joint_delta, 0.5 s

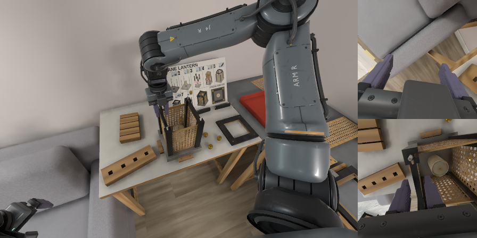R joints -25 135 19 106 -64 34 -5, 455 -415 246, 0 -1 -100, -68 -73 1, 30. L joints 39 -11 -6 83 -12 -108 23, 638 95 127, 25 -7 -96, 0 -100 7, 94. Torso joints 412. Base. Head -63 48. Camera 196 -70 683, 30 -59 -75, -89 -46 0

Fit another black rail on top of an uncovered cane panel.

R597506382449480561158500 B500500500
